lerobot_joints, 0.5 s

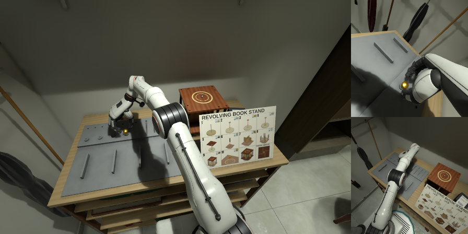R joints -16 58 48 11 91 -125, 704 327 901, 0 -1 -100, -25 97 -1, 44, tips 21 33 176, 34 99 178, 9 99 178, -14 57 94, -31 55 84. Torso joints 495. Base. Camera 24 142 1567, 72 -14 -67, -19 -98 0
{"j1.pos": -16.3, "j2.pos": 58.0, "j3.pos": 48.0, "j4.pos": 10.9, "j5.pos": 91.0, "j6.pos": -125.3, "grip.pos": 33, "thumb_x.pos": 21.4, "thumb_y.pos": 33.3, "thumb_z.pos": 176.3, "index_x.pos": 33.7, "index_y.pos": 98.8, "index_z.pos": 178.3, "middle_x.pos": 9.1, "middle_y.pos": 99.3, "middle_z.pos": 178.1, "ring_x.pos": -13.7, "ring_y.pos": 56.7, "ring_z.pos": 94.0, "little_x.pos": -30.5, "little_y.pos": 55.4, "little_z.pos": 84.4, "t1.pos": 494.7, "forward.pos": 0.0, "left.pos": 0.0, "turn_left.pos": 0.0}

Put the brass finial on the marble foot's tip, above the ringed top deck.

{"j1.pos": -16.2, "j2.pos": 59.5, "j3.pos": 48.9, "j4.pos": 12.3, "j5.pos": 88.6, "j6.pos": -126.1, "grip.pos": 20, "thumb_x.pos": 21.5, "thumb_y.pos": 40.4, "thumb_z.pos": 177.3, "index_x.pos": 33.7, "index_y.pos": 86.8, "index_z.pos": 178.3, "middle_x.pos": 9.1, "middle_y.pos": 89.1, "middle_z.pos": 178.1, "ring_x.pos": -13.8, "ring_y.pos": 56.7, "ring_z.pos": 94.1, "little_x.pos": -29.7, "little_y.pos": 55.4, "little_z.pos": 84.3, "t1.pos": 494.8, "forward.pos": -0.1, "left.pos": -0.2, "turn_left.pos": 0.0}
